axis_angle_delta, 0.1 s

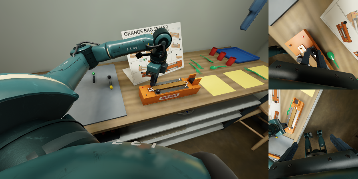R 412 -65 384, 0 0 -100, 0 -100 0, 110. L 475 185 89, 0 0 -100, 100 4 0, 21. Base. Head 34 46. Camera 96 46 435, 57 39 -72, 57 -82 0

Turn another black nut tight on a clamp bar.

right position: 0.0 0.0 0.0
left position: 0.0 0.0 0.0; rotation: 0.00 0.00 -1.00 24.0; gripper: 1.6
base: 0.0 0.0 0.0
